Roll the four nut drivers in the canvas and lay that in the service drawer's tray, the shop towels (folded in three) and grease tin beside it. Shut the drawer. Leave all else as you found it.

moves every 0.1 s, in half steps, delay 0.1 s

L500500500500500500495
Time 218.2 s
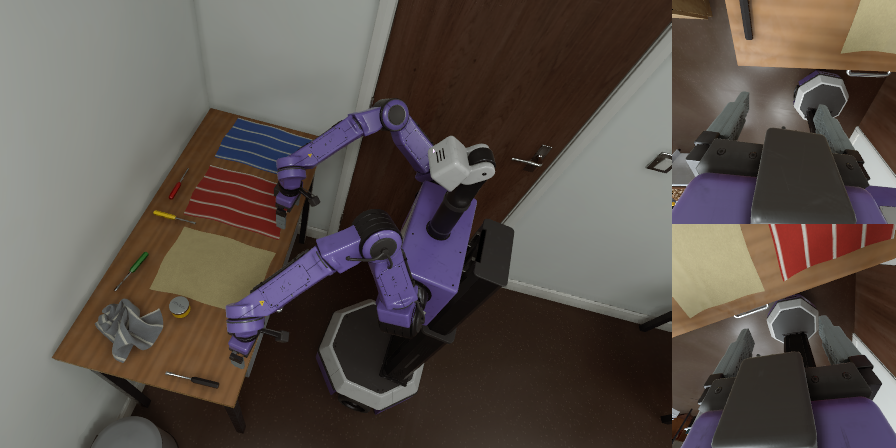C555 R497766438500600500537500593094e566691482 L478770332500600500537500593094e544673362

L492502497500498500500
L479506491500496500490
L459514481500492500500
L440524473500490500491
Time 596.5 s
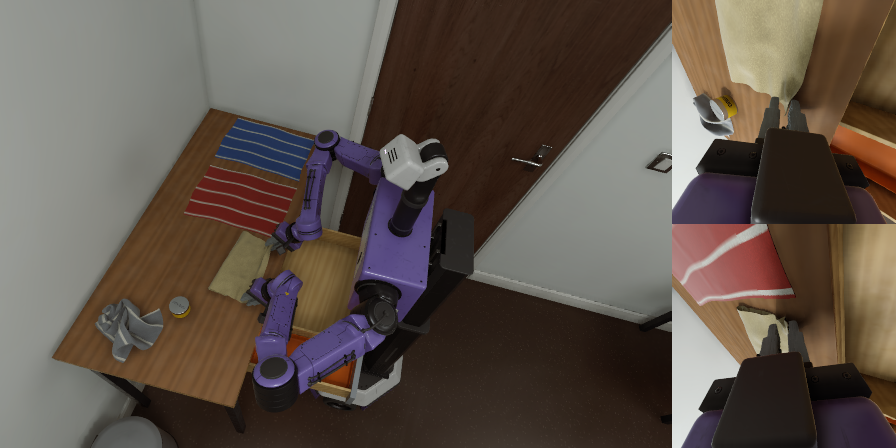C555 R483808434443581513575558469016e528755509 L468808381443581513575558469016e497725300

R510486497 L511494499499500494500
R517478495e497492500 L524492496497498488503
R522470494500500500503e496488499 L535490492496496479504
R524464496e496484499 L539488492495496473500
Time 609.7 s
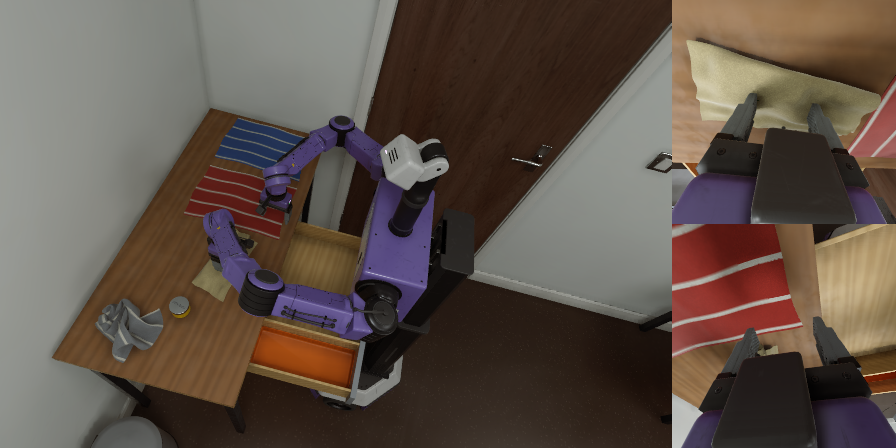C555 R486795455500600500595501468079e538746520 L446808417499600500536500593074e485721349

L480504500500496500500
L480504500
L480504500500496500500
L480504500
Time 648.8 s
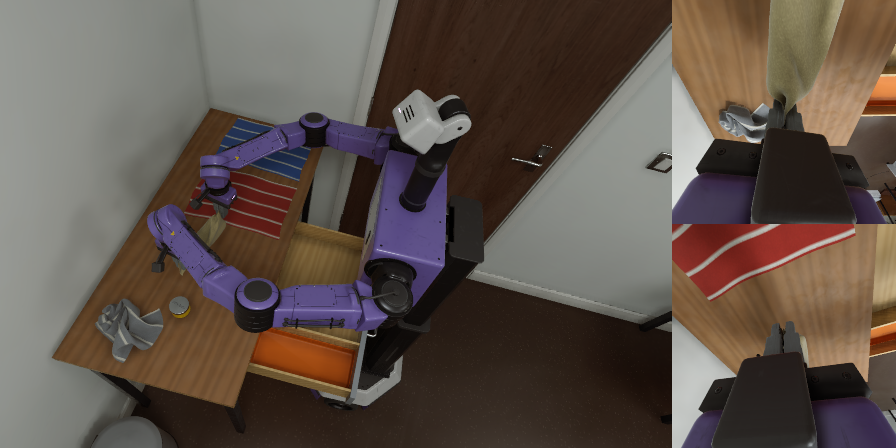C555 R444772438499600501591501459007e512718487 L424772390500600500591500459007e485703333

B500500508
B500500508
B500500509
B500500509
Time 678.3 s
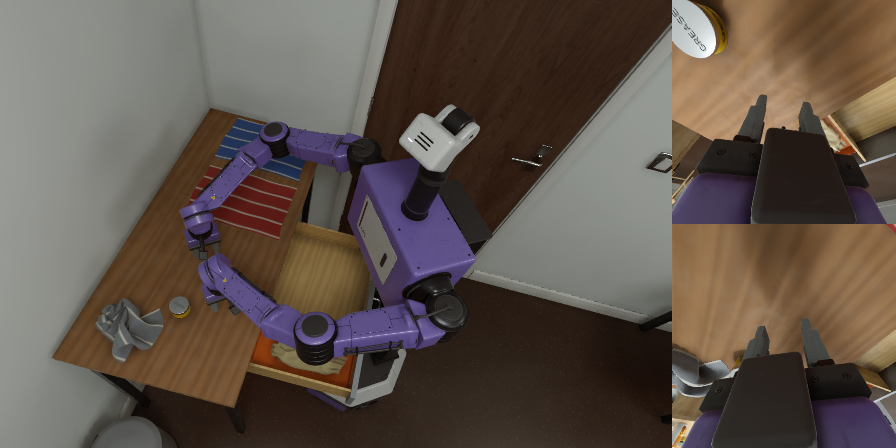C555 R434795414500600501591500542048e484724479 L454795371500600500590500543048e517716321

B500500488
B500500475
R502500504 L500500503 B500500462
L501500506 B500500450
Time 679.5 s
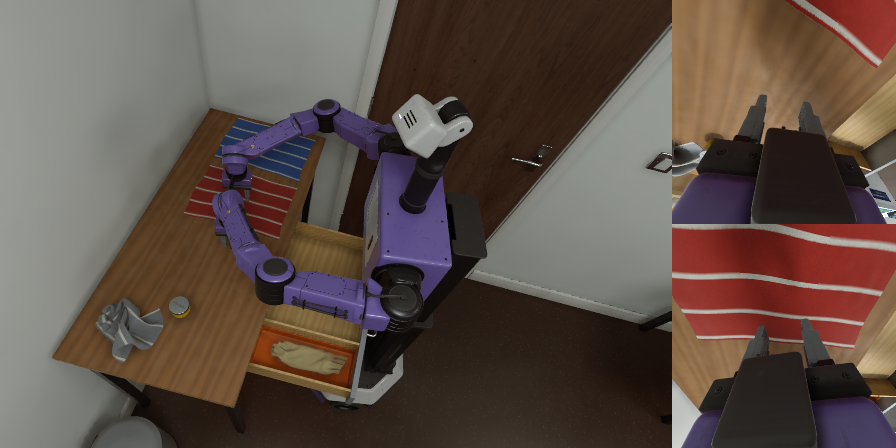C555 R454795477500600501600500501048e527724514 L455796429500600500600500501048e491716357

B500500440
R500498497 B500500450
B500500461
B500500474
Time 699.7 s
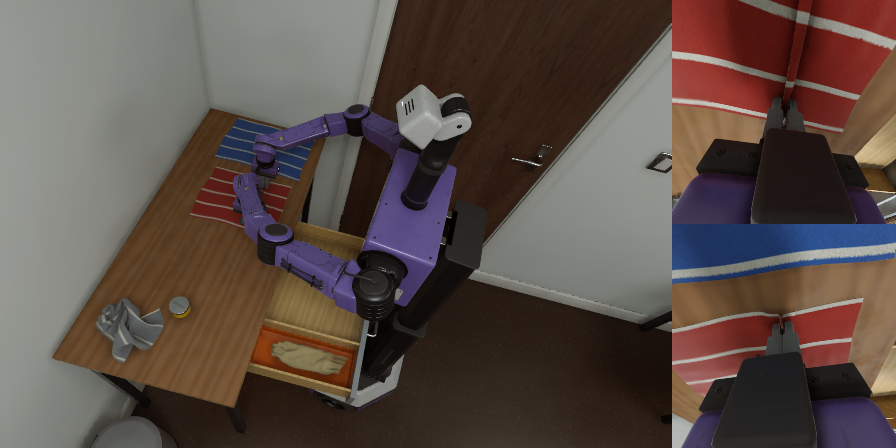C555 R473812504500600500597500478003e551731520 L462812458499600500597501477008e490726386

hold
R502506501
hold
hold
R502508501
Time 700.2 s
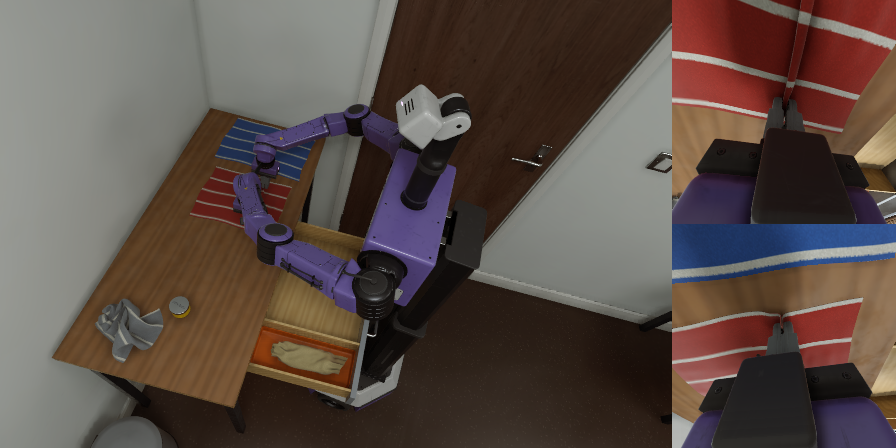C555 R473812504499600500597501478002e551731520 L462812458499600500597501477008e490725385

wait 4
R500504503 L499504502
R502502501 L499500502
R502494501 L499494502
R502484501 L500484500
R502472501 L501472498
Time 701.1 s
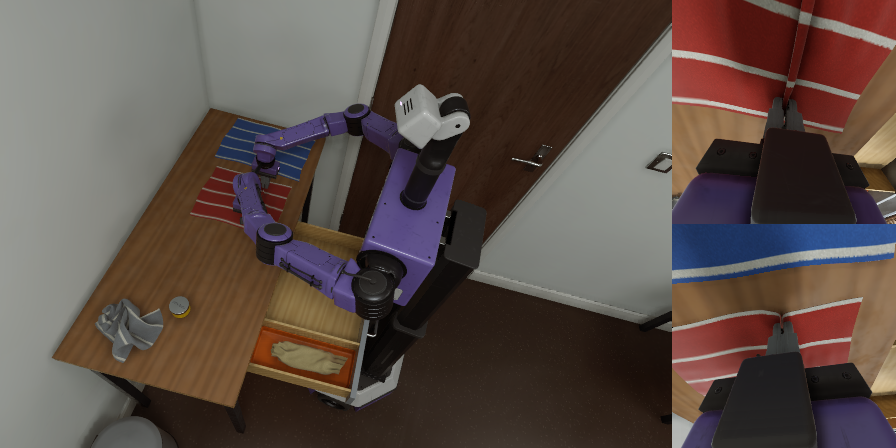C555 R473812504500600500597500478002e551731520 L462812458500600500597500477008e490725385

R501462498 L502460497
R504452498498500499500 L504452495
R507446498 L505444497
R507438498 L507440498500500497500
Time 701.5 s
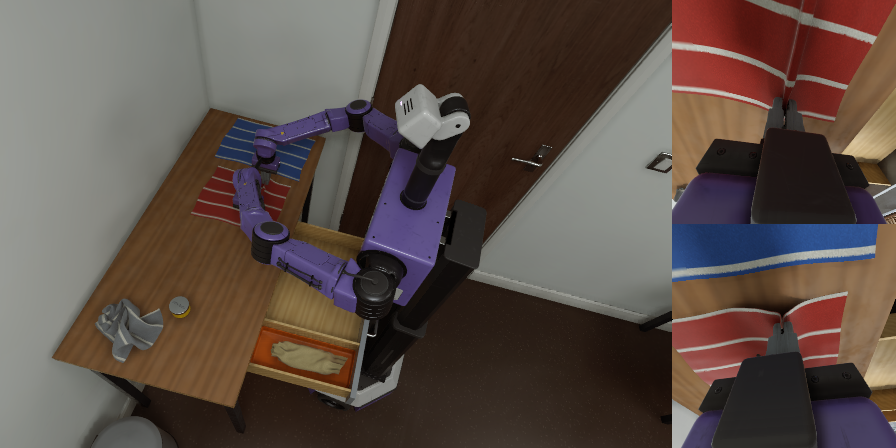C555 R473805504500600500597500478002e552728522 L463805458499600500597501477008e487721383

R508436496500500497500 L508436496e485468480
R511432496 L509432495
R513430493 L512430491
R515422487 L515422487
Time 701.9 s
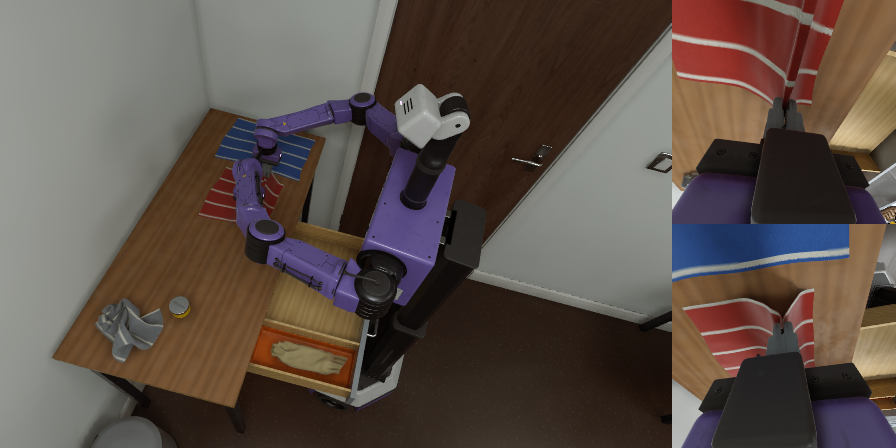C555 R475793503501600500597499477002e554723524 L464793457500600500597500478008e484714380

R519416479500500497500 L520418478500500497500
R525412469e510468510 L525412469e482446458
R528410461499500494500e511470509 L528412461498500496500
R530416455 L531414453498500496500
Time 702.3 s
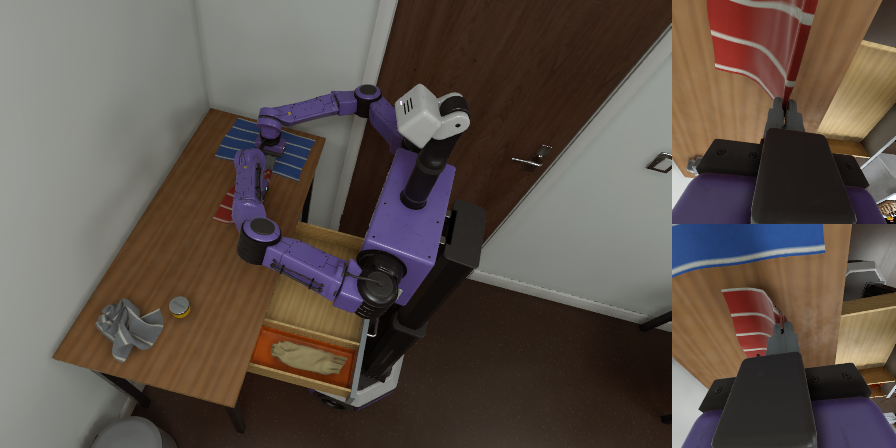C555 R479778499501600499597499477002e557716527 L468778453501600500597499478008e481704373

R533422452499500494500 L532422449498500496500
R533438447 L533436447498500496500
R535450446498500496500 L535450446497500495500
R534460440498500496500 L536460442498500493500
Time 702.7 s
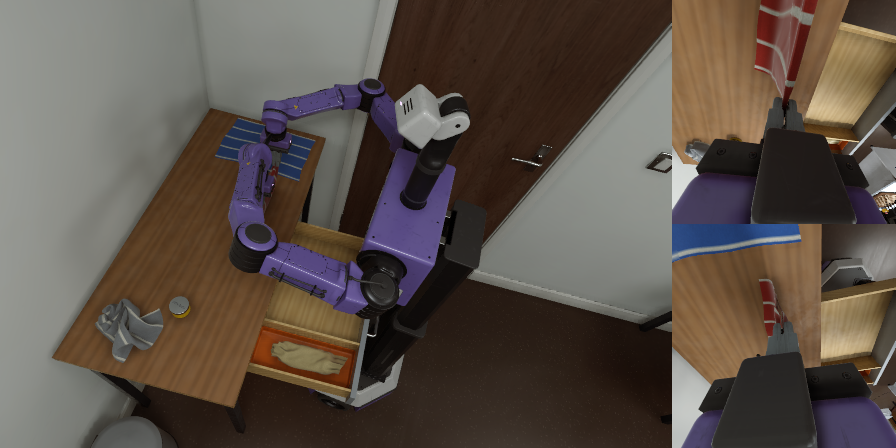C555 R484764491503600499597497477002e558711528 L474764444503600500597497478008e479693363

R535464436499500494500 L535466436e497476436
R535468429499500494500 L534470427499500494500e497482429
R536470422499500494500 L536472422497500495500e501482424
R539474418498500493500 L540474417498500493500
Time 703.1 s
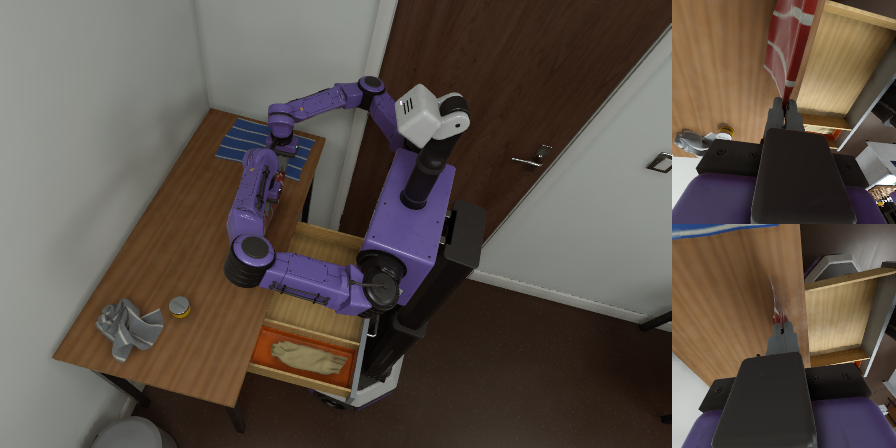C555 R491758479506600499597494477002e557708527 L480758432505600500597495478008e479688352

R539478418 L540478417498500493500
R537484420498500493500 L539484418498500493500
R537488420 L539490418496500492500
R539494421498500493500 L540496420e514502427
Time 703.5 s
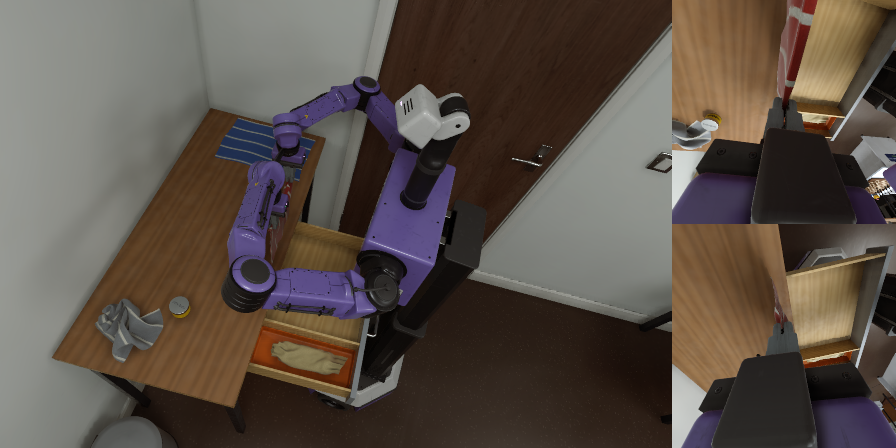C555 R498754464510600498597490477002e552707525 L487754417509600499597491478008e480685337

R540500420498500493500e464518474 L541502418496500492500
R543506416497500490500 L543506416496500492500
R542510414497500490500 L542512414497500490500
R540512417496500492500 L540514417497500490500
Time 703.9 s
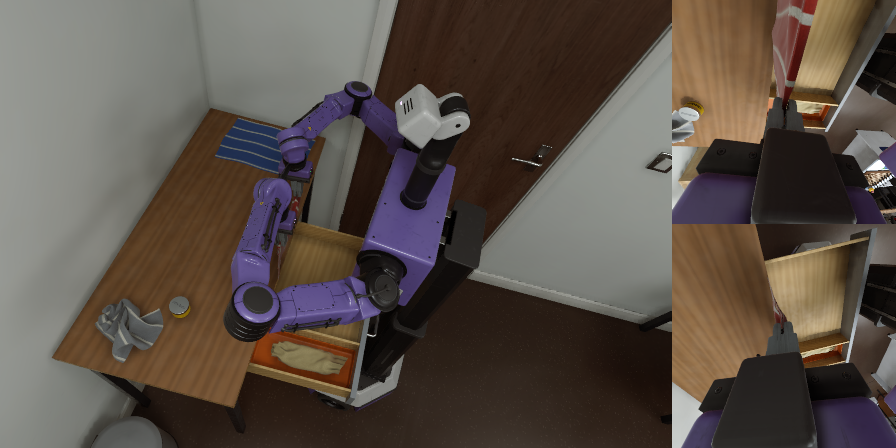C555 R505754449514599497596486477002e545710520 L494754403513599498597487478008e483686323

R538516423498500493500 L538518423497500490500
R532518439498500493500 L532520436496502492500
R526522454 L527522453
R518526471498500496500 L517526468497500495500
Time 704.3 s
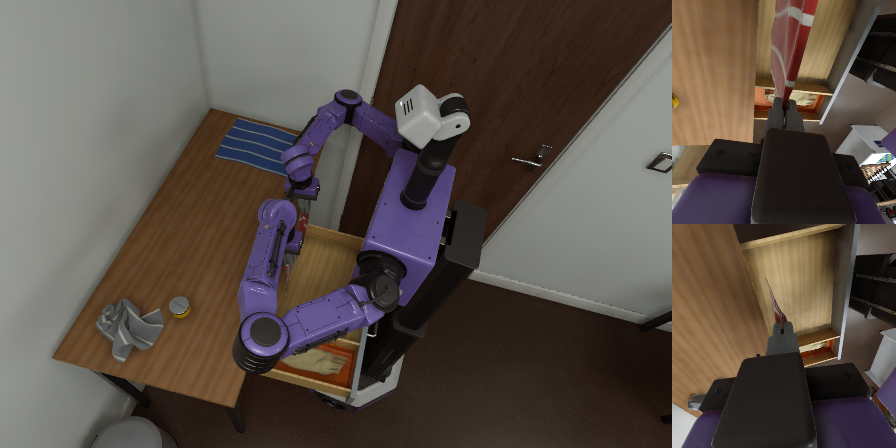C555 R511757436518598496596481477002e538713514 L501757389518598497596482478008e489689310

R512532481 L512532481
R509540489500500497500 L507540488e498528493
R506548489500500497500 L507548491
R505554491 L505554491500500497500
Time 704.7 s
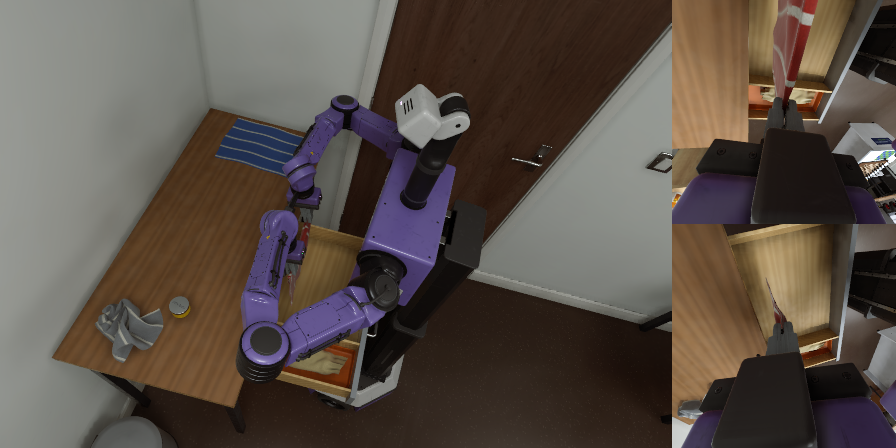C555 R514763432520598495595480478002e536717511 L503763386520598496596480478008e490692306

R506558492 L506558492
R504556495 L504558495
R504554498498500499500e508534499 L502554497
R501546498e507530498 L501546498
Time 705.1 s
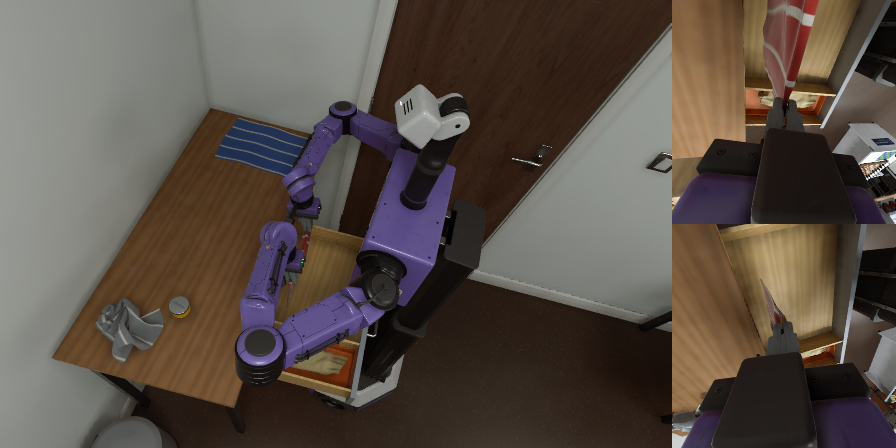C555 R514773431521598495595479478002e537722510 L504774384521598495595478478008e489698306

R503538500e507524498 L501536498
R501526498e502514497 L501526498
R501516498 L501516498
R500508500
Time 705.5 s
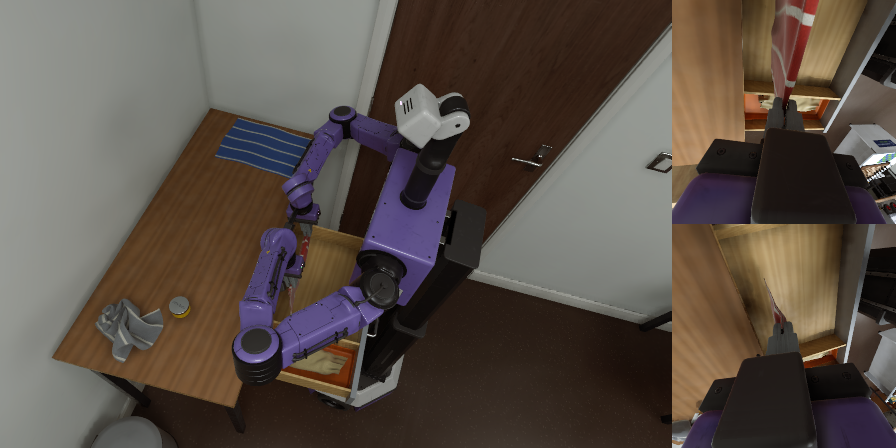C555 R515780431521598495595478478002e538727510 L504780384521598495595479478008e488701307

L500502500
hold
hold
hold
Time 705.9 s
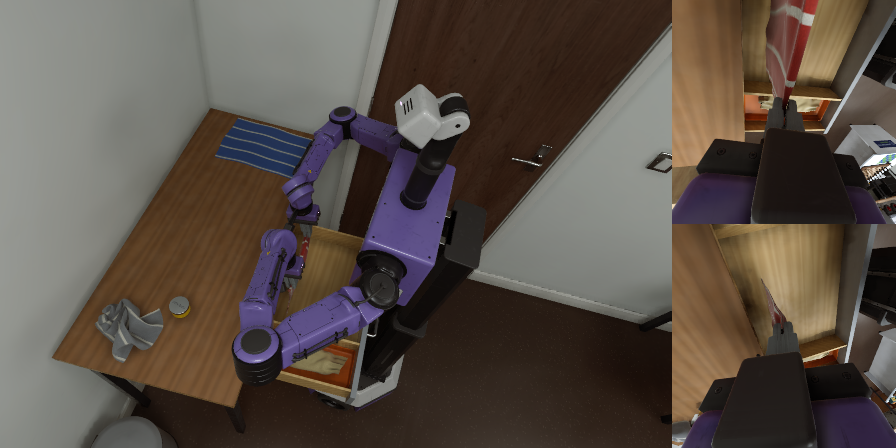C555 R515781431521598495595478478002e538728510 L504781384521598496595479478008e488701307

hold
hold
hold
hold
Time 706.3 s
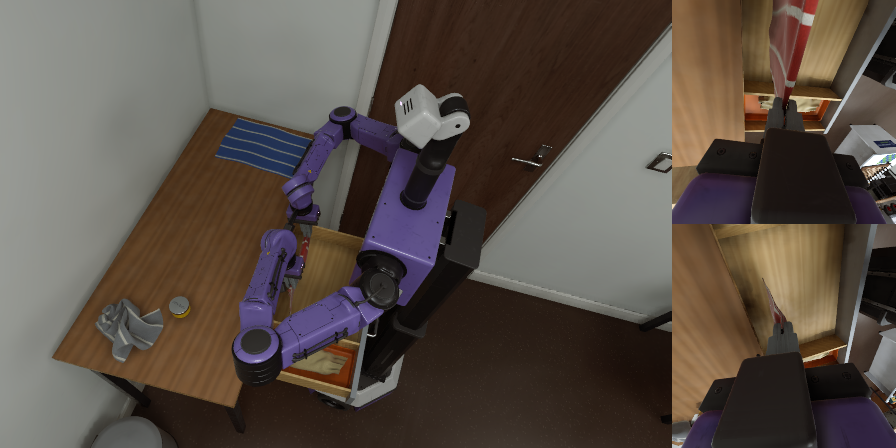C555 R515781431521598495595478478002e538728510 L504781384521598496595479478008e488701307

hold
hold
hold
hold
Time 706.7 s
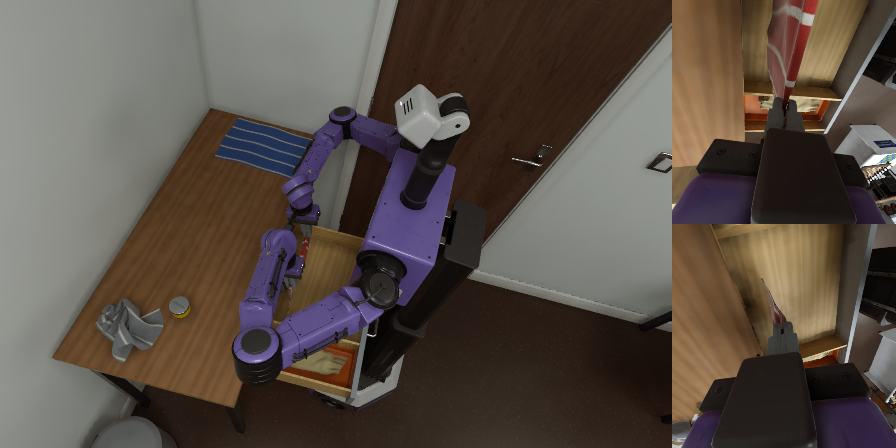C555 R515781431521598495595478478002e538728510 L504781384521598496595479478008e488701307

hold
hold
hold
hold
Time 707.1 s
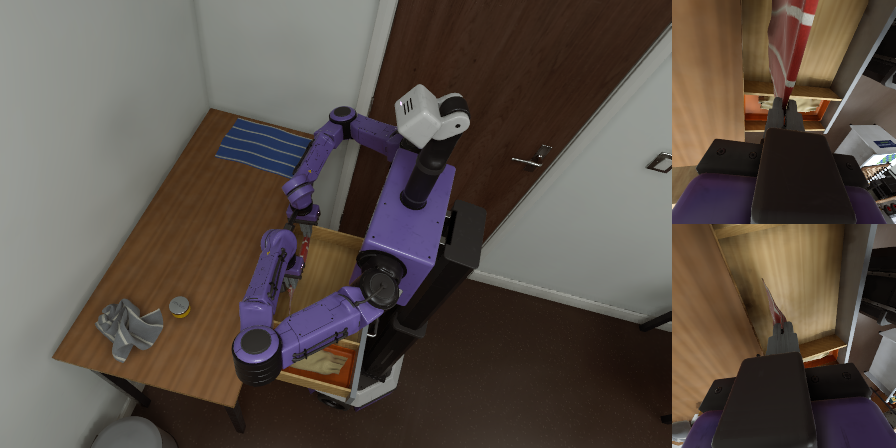C555 R515781431521598495595478478002e538728510 L504781384521598496595479478008e488701307

hold
hold
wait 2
R500502500 L500502500
R501506498 L500506500
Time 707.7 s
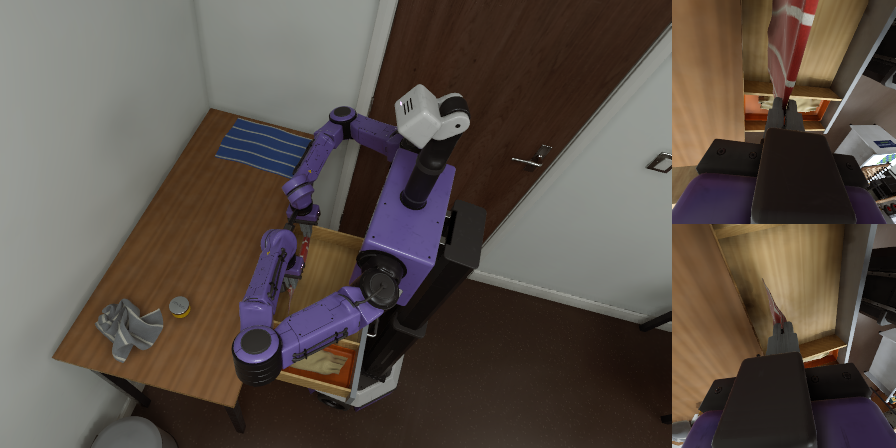C555 R515781431521598495595478478002e538728510 L504781384521598496595479478008e488701307

R503514500502498501500 L503512500
R506520499 L506518499
R510528497 L508526499499502502500
R514534495 L512532497
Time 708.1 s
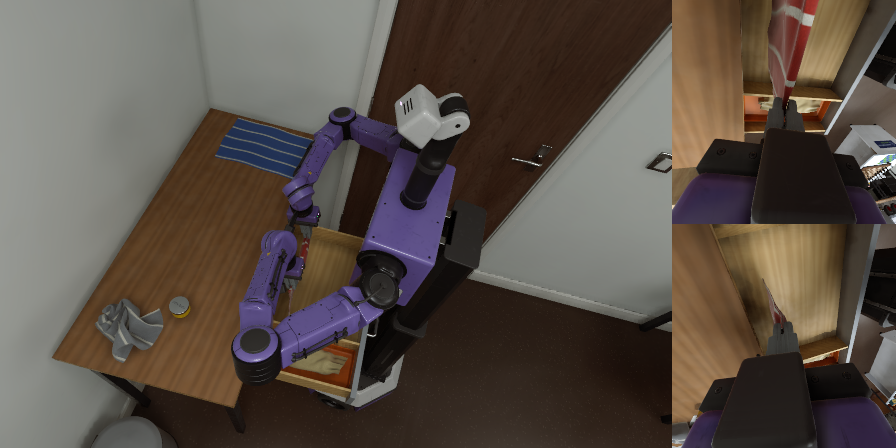C555 R515783430521598495595479478002e538728510 L504783384521598495595479478008e487702307

R519538495 L518536496
R527538495 L525536494501500498500e500528497
R533536493500500497500 L532536492e500526500
R537536491 L536536490500500497500e498526499
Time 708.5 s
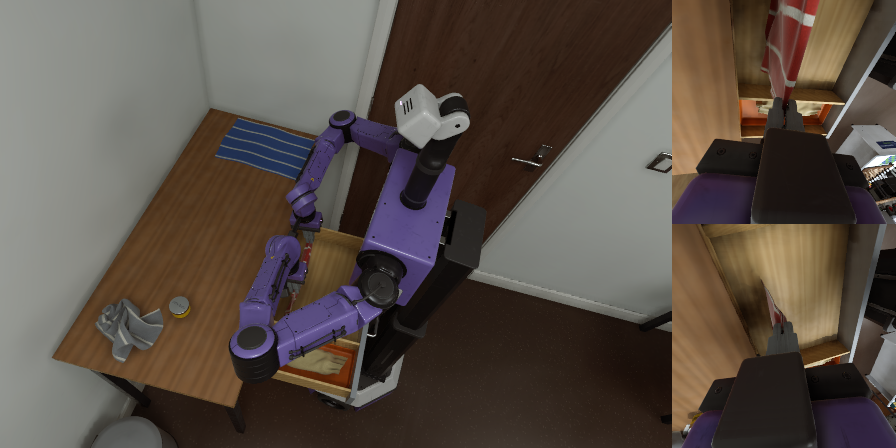C555 R518789430521598496595479478002e539732509 L507789384521598495595479478008e486705309

R540536491500500497500 L540536491500500497500
R542536492500500497500 L543536490
R542536492498500496500 L542536492500500497500
R542536492 L540536491
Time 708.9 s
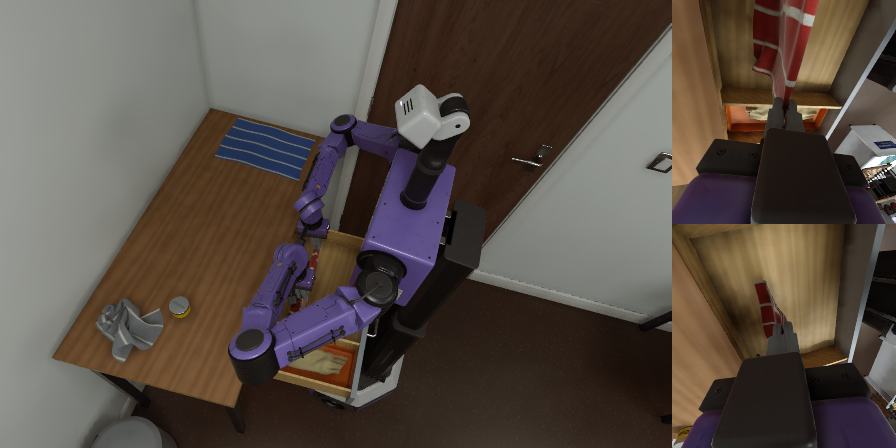C555 R525796428522597495595477478002e541736509 L514796382522597495595477478008e486709309

R537536491 L539536490500500497500
R537536491500500497500e515528497 L537536491
R536536493e517528495 L537536491
R536536493 L535536492
